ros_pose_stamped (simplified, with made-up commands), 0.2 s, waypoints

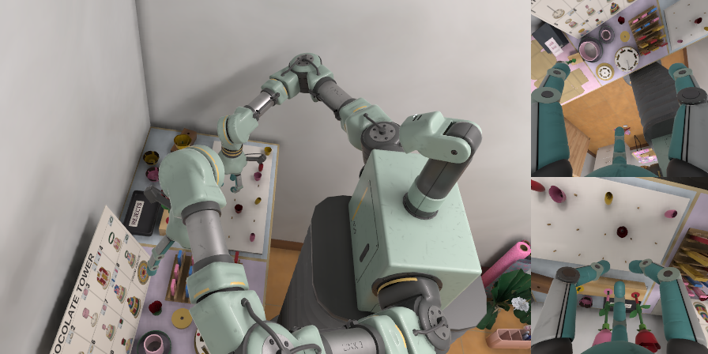R 404 -344 164, 1 0 -100, 39 92 0, 32, tips 0 -24 147, 21 12 146, -21 12 146. L 446 99 519, 0 0 -100, 0 -100 0, 142, tips 0 82 147, 71 -41 147, -71 -41 147. Base. Camera 381 515 1291, -6 -62 -78, -99 -4 11
right_pose: {position: {x: 0.4039, y: -0.3442, z: 0.1640}, orientation: {x: 0.200, y: 0.980, z: -0.001, w: 0.003}}
right_gripper: {position: 0.0324}
right_thumb: {thumb_x: 0.0000, thumb_y: -0.0244, thumb_z: 0.1468}
right_index: {index_x: 0.0210, index_y: 0.0121, index_z: 0.1464}
right_middle: {middle_x: -0.0207, middle_y: 0.0121, middle_z: 0.1464}
left_pose: {position: {x: 0.4461, y: 0.0990, z: 0.5195}, orientation: {x: -1.000, y: -0.001, z: 0.002, w: 0.000}}
left_gripper: {position: 0.1421}
left_thumb: {thumb_x: 0.0000, thumb_y: 0.0820, thumb_z: 0.1466}
left_index: {index_x: 0.0711, index_y: -0.0410, index_z: 0.1465}
left_middle: {middle_x: -0.0711, middle_y: -0.0410, middle_z: 0.1465}
base: {forward: 0.0000, left: 0.0000, turn_left: 0.000}

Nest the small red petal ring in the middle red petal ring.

right_pose: {position: {x: 0.3708, y: -0.3422, z: 0.1163}, orientation: {x: 0.199, y: 0.980, z: 0.000, w: 0.001}}
right_gripper: {position: 0.0331}
right_thumb: {thumb_x: 0.0000, thumb_y: -0.0247, thumb_z: 0.1469}
right_index: {index_x: 0.0213, index_y: 0.0125, index_z: 0.1465}
right_middle: {middle_x: -0.0211, middle_y: 0.0122, middle_z: 0.1465}
left_pose: {position: {x: 0.4459, y: 0.0989, z: 0.5195}, orientation: {x: -1.000, y: -0.001, z: 0.001, w: 0.000}}
base: {forward: -0.0001, left: 0.0001, turn_left: 0.000}
